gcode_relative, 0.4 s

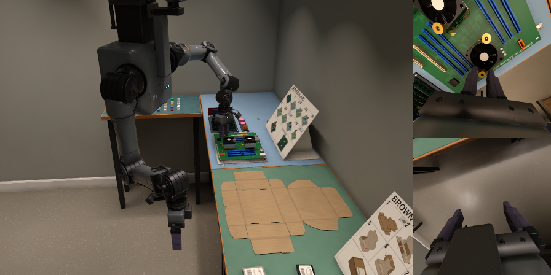R 313 -448 99, 0 0 -100, 24 -97 0, 94. L 271 355 85, 0 0 -100, -50 -86 0, 23. Base. Camera 656 -1265 897, -25 86 -45, 96 28 -1

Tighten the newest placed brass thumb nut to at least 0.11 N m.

T2 G91 G1 X0.4 Y0.1 Z-0.1 A0.0 B0.1 C50.8 S23.0
